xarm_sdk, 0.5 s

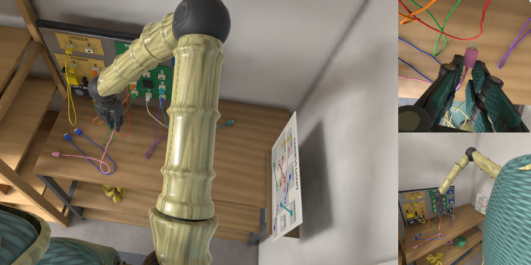R 700 -103 959, 6 -3 -100, -52 -85 -1, 15. Camera 33 -214 1954, 49 -17 -85, -21 -98 8
arm.set_servo_cartesian([699.6, -102.9, 958.9, -179.6, -3.9, -31.4])
arm.set_gripper_position(113)

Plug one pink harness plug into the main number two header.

arm.set_servo_cartesian([749.0, -193.7, 1051.5, -180.0, -4.3, -20.9])
arm.set_gripper_position(59)
